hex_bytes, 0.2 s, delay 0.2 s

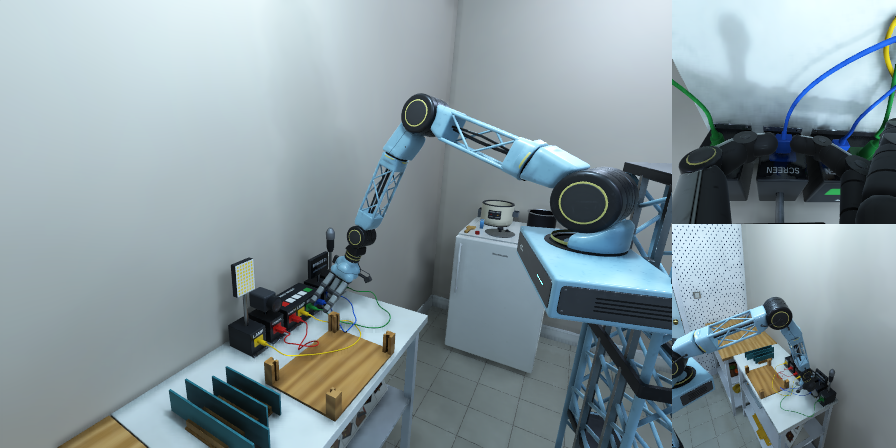R 3 669 1292, -34 93 15, -50 -4 -87, 14, tips 0 -20 157, 30 126 156, 0 17 159, -30 123 158. Camera 710, 0 28 96, 100 -1 0

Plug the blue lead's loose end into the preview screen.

7E98047FA800800800FFF800800800800800800800800800800800800
